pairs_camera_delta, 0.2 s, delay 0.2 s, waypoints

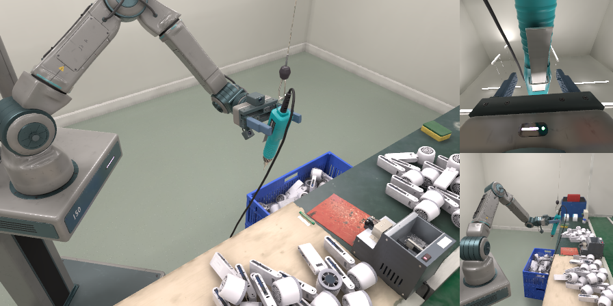R 121 -68 818, 58 38 -72, 81 -35 47, 82. Camera 1593, 1 -78 -63

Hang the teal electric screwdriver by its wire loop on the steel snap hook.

position x=-50 y=-44 z=+54 rotation rx=+0.4 ry=+0.4 rz=-0.6
